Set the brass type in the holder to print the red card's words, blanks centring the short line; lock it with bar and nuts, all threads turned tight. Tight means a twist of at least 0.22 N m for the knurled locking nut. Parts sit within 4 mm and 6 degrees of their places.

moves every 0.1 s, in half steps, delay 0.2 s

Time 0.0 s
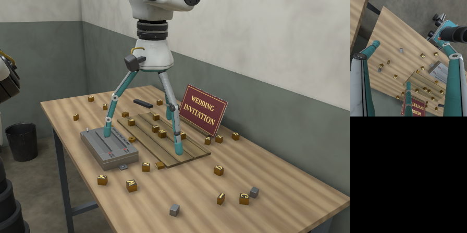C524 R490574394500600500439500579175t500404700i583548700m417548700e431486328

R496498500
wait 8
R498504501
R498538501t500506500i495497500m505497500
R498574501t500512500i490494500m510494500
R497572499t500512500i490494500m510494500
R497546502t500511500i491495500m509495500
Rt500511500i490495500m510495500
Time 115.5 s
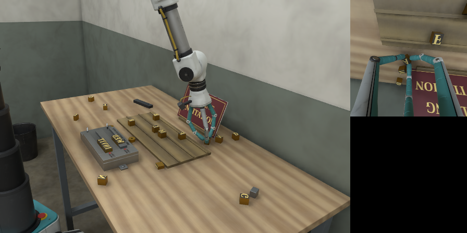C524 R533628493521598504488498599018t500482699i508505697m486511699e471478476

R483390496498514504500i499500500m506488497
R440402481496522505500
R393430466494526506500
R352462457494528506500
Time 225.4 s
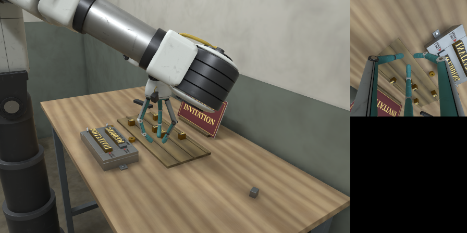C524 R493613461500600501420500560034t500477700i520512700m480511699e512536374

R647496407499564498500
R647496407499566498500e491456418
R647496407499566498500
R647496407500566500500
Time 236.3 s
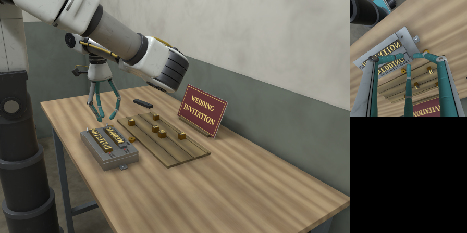C524 R438611498504600499548499588032t500477700i519511699m481512700e492546431

B493563500
B492566500
B492567500
B492565501
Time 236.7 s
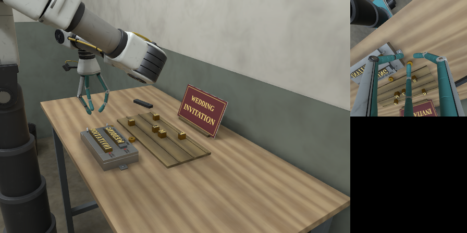C524 R422612517505600499548499588032t500477700i519511699m481512700e477546450

B493561501
B494554500
B495546500
B496535500
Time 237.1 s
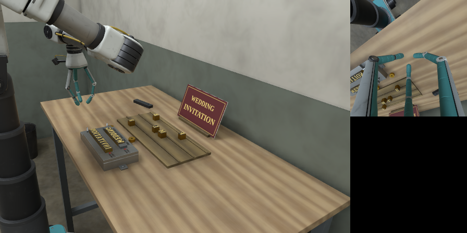C524 R404612539505600498547499588032t500477700i520511699m481512700e460546470

B497523500
B498511500
hold
hold
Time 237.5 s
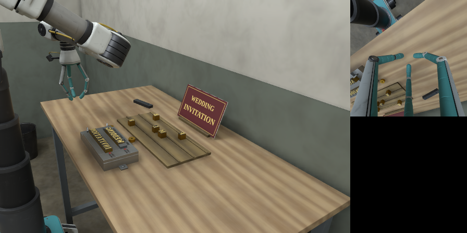C524 R394612551505600498548499588032t500477700i520511699m481512700e451546481

hold
hold
hold
R516500514500502500500t500499500i502501500m498501500 B500500500
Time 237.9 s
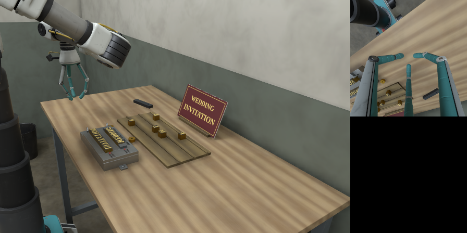C524 R395611550505600499548499588032t500477700i520511699m481512700e451546481

R541500524500504500500t500493500i506504500m493503500
R575500540500508500500t500492500i507505500m492504500
R598500554501508502500
R621502568501510502500
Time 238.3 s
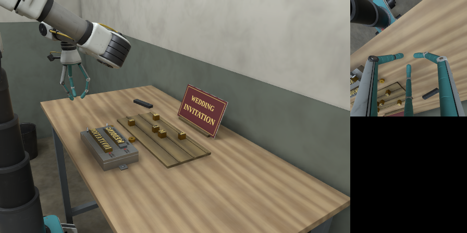C524 R397612551505600499548499588037t500475700i522512700m479513700e451546481

R636502577501512502500e523464502
R646502580501514502500e520462509
R650502583501514502500e513460520
R652500583503514501500e505464527
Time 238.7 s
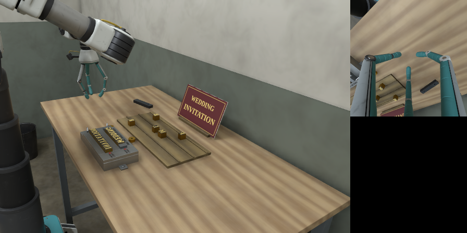C524 R415612561503600498553500585050t500469700i527516700m473516700e454542481

R652502583503514501500e497464540
R650506583503514501500e486466549
R642514578503514501500e475468561
R624528568503512501500
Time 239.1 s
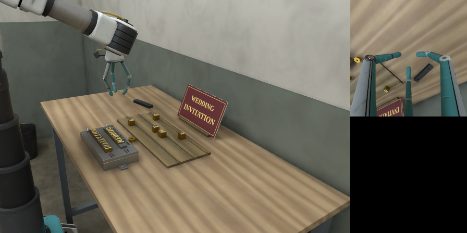C524 R439613574502600499559500581050t500469700i527516700m473516700e456536485

R601544554503510501500
R569552537503508501500
R540552522
R517538508
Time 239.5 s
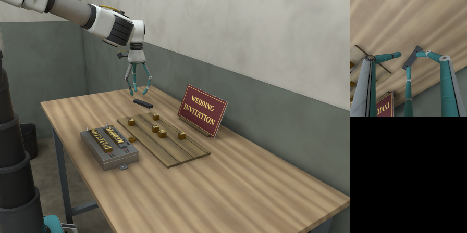C524 R460617585500600499565501576050t500469700i527516700m473516700e451531495

hold
hold
R497500499
hold
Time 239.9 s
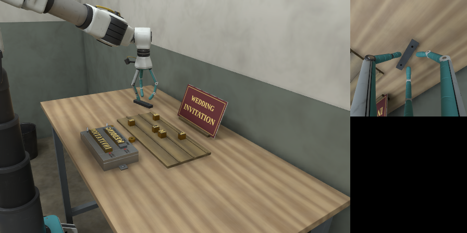C524 R466624588499600500566500575050t500469700i527516700m473516700e446532500

hold
R496508498
R498518497
R498526497
R499528498
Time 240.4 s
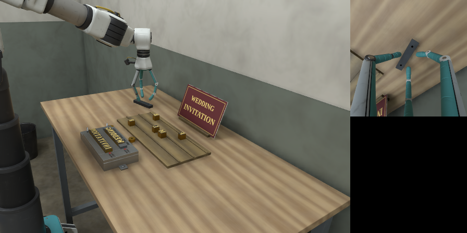C524 R466625588500600500566500575050t500469700i527516700m473516700e446533500

R497522499
R497516499t500504500i498498500m503498500
Rt500509500i493495500m508496500
Rt500513500i490494500m511494500
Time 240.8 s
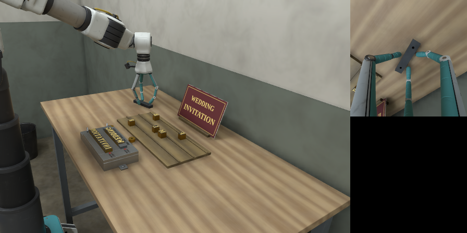C524 R466629588500600500566500575050t500469700i527516700m473516700e444534501

Rt500513500i490494500m511494500
Rt500500499i489494500m506496500
R497498499t500503499i493494500m502497499
Rt500510497i494494497m508493497
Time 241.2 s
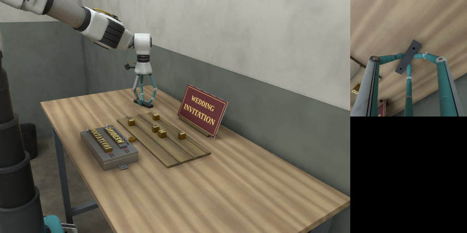C524 R466630588500600500566500575031t500478701i518512700m483512701e443535501

Rt500519495i492492495m513490494
R497494499t500522493i487488492m518487492
R497476499i487486493m514486493
R496452498499498498500t500519494i490486494m509485495
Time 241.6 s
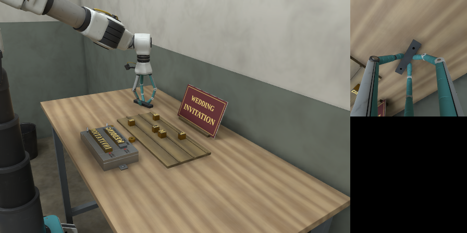C524 R466630588500600500566500575024t500479700i513512699m488512699e443535501

R492420491499482498500i492486496m506484496e543468478
R483398477499464498500
R466398446500442500500i494485496m505484496
R445414409500428500500
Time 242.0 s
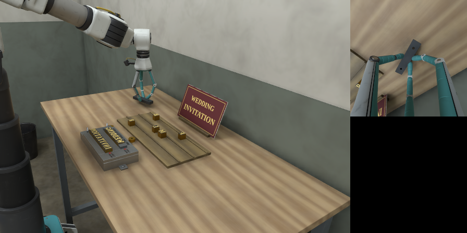C524 R465623587501600500563500578021t500478700i510511698m491511698e446533499

R426444379498418501500e581494378
R415466362498414501500i496485496m505484496e570498375
R411484355497414502500e558498378
R409492354497414502500i497485496m503483496e547498385
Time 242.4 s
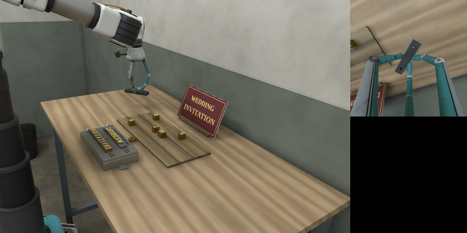C524 R458610574501600500529499596021t500478700i511510698m490510698e459530484

R411496355497414502500e539496390
R412498362497416502500e531494400
R421498375497424502500i488490495m513489494e524492411
R430498393497436502500e518492427
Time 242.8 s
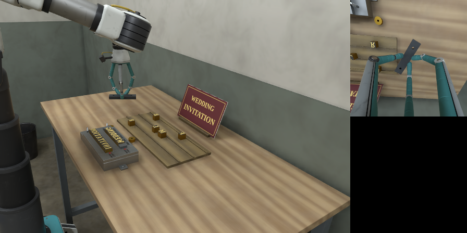C524 R442609548501600501477500597021t500477700i511509698m490509698e469529461

R445496417498452501500
R458496437498468501500i491489495m509487495
R473496461
Ri493487496m506486496
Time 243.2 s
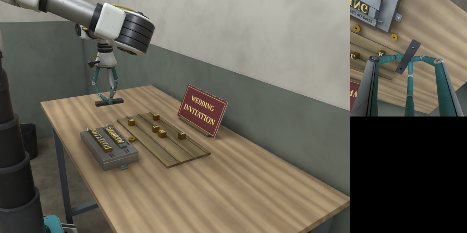C524 R434609534501600500450500587018t500478700i507510697m494510697e471529452

hold
hold
hold
Ri494486496m506485496 B499499500
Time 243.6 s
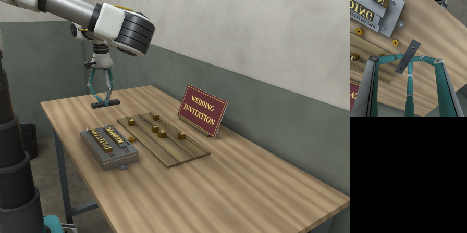C524 R431609530500600500446500584018t500478700i507510697m494510697e472529449

B494493500
B485481500
B475468500
Ri495486496m505485496 B468460500
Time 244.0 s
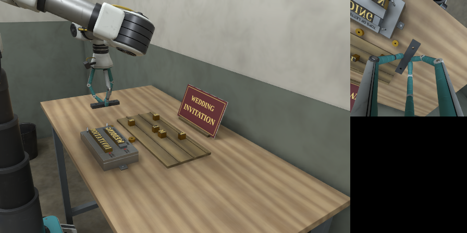C524 R431609529500600499446501584018t500477700i507510697m494510697e471529448

R504496483 B467458500
B471464500
Rm504485496 B480475500
B490490500
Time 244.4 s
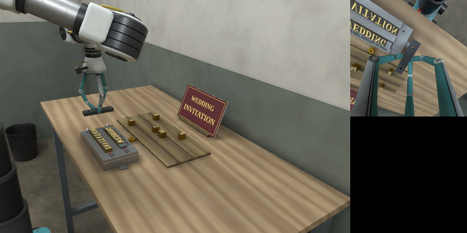C524 R429609507500600500446500584018t500477700i508509697m494510697e470528428

hold
hold
Ri496486496m503484496
hold
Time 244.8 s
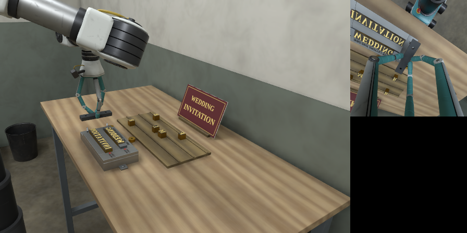C524 R428609503500600500446500584018t500477700i507509697m493509697e468529423

hold
hold
Ri497486496m502484496
hold
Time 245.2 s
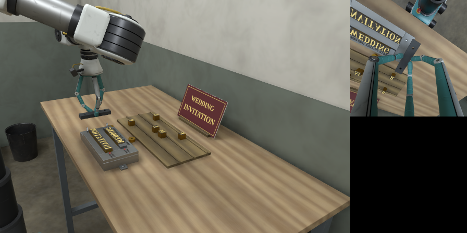C524 R428609503500600499446501584018t500477700i507509697m493509697e468529422

hold
Ri491490496m510490495
hold
hold
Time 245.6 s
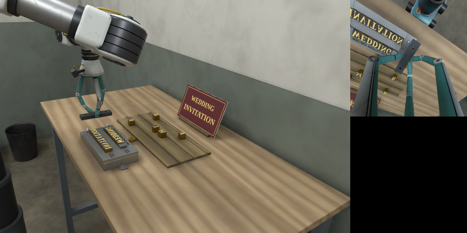C524 R429609502500600500446500584018t500477700i507509697m493509697e469529421

hold
R498506497i492488495m508487495
R497516495
R496526493
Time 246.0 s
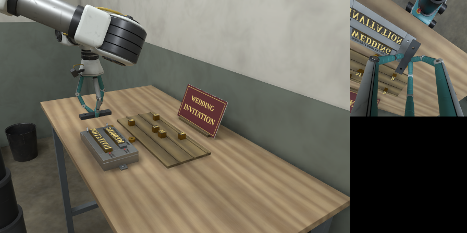C524 R428609502500600500446500584018t500478700i507510697m494510697e468529421

R497526495
hold
R498508501
hold
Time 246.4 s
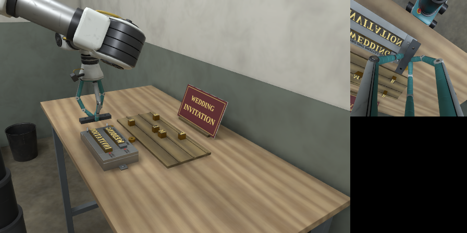C524 R428613501500600499446501584018t500478700i507510697m494510697e468531420

hold
hold
hold
R498500494496502493500
R502504489494502487500
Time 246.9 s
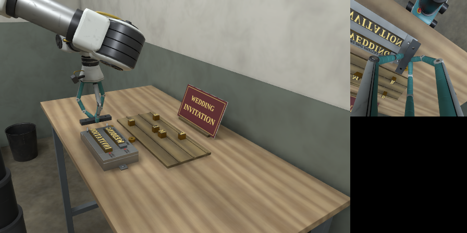C524 R428614501500600500446500584018t500478700i507510697m494510697e468531420

R504506483493502485500m507486495
R506504484
R504504488
R504504491
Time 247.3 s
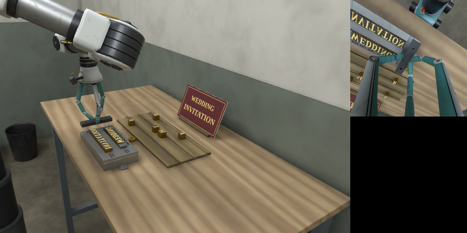C524 R429615500506600497447506585018t500478700i507510697m494510697e467532422

hold
hold
hold
hold
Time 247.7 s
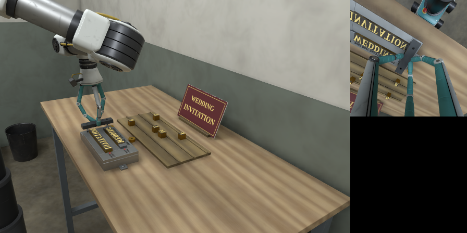C524 R430616498507600496447507585018t500478700i507510697m494510697e467532421

R497498502
R497502502i493487495
R497506502
R497508499
R497496499m506486496
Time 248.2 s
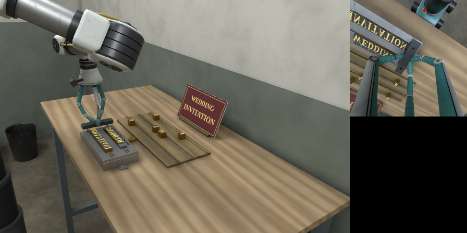C524 R430617498507600496447507585018t500478700i507510697m494510697e467532421

hold
hold
hold
hold
